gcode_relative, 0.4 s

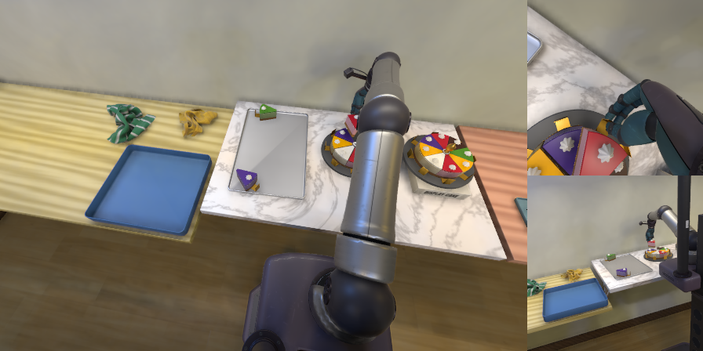R 751 -101 101, -37 3 -93, 93 -6 -37, 0, tips 15 41 124, 23 54 125, 6 53 124, -10 43 56, -22 42 51. Base. Camera 13 163 739, 53 8 -85, 15 -99 0

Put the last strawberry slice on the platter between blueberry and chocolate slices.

G91 G1 X2.1 Y-3.9 Z-4.5 A-0.1 B-0.2 C0.7 S0.0
